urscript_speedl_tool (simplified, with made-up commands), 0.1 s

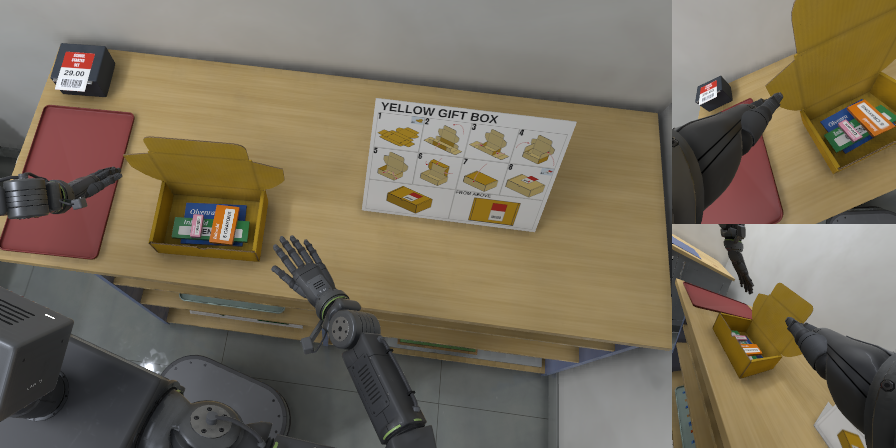R -74 1111 297, -32 91 26, -44 -39 81, 25, tips 47 87 63, 23 121 81, 3 129 86, -15 122 82, -34 103 71. L -474 1125 465, 33 92 -21, -7 -20 -98, 25, tips 47 -87 62, 23 -120 82, 4 -129 85, -15 -122 82, -33 -103 72. Base. Camera 1303, 0 93 35, 100 0 0

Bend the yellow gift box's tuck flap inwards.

right: speedl(in_tool([0.051, 0.215, 0.024, -0.28, 0.31, -0.18]), a=5)
right: rq_move(178)
right: set_thumb([0.000, 0.000, 0.000])
right: set_index([0.000, 0.000, 0.000])
right: set_middle([0.000, 0.000, 0.000])
right: set_ring([0.000, 0.000, 0.000])
right: set_little([0.000, 0.000, 0.000])
left: speedl(in_tool([0.029, -0.030, -0.022, 0.05, 0.62, -0.36]), a=5)
left: rq_move(178)
left: set_thumb([0.000, 0.000, 0.000])
left: set_index([0.000, 0.000, 0.000])
left: set_middle([0.000, 0.000, 0.000])
left: set_ring([0.000, 0.000, 0.000])
left: set_little([0.000, 0.000, 0.000])
set_base([0.000, 0.000, 0.00])
